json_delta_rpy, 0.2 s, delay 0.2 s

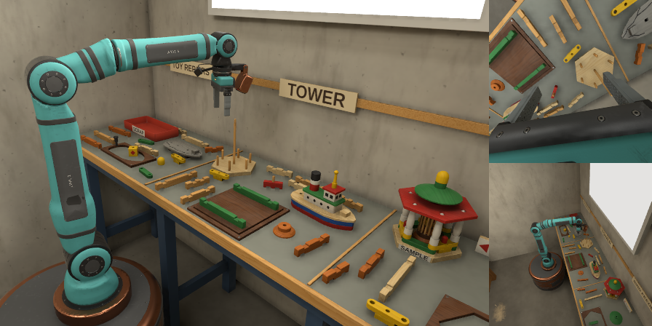R 576 103 292, 0 0 -100, 0 100 0, 109. Base. Camera 155 -1129 636, 36 85 -40, 93 -38 4

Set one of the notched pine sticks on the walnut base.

{"arm": {"position": {"x": -4.8, "y": -32.5, "z": 7.8}, "rotation": {"roll": 0.0, "pitch": -0.5, "yaw": 1.8}, "grip": 0.26}}
